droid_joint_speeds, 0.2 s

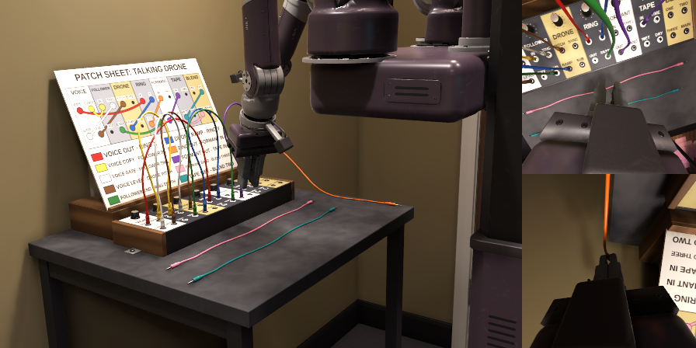R joints 10 54 33 62 99 -1 55, 625 -295 127, 50 -10 -86, -21 95 -24, 6. L joints -30 46 29 108 3 -25 -1, 392 5 104, 33 -16 -93, -46 -89 -1, 15. Torso joints 845. Base. Camera -351 953 409, 58 -78 -24, -80 -59 -3

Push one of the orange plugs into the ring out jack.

[-0.09, 0.18, -1.68, 1.67, 0.19, -0.30, -0.71, 1.00, 0.07, -0.04, 0.06, 0.08, 0.00, -0.15, -0.03, 0.84, 0.000, 0.000, 0.000, 0.00]
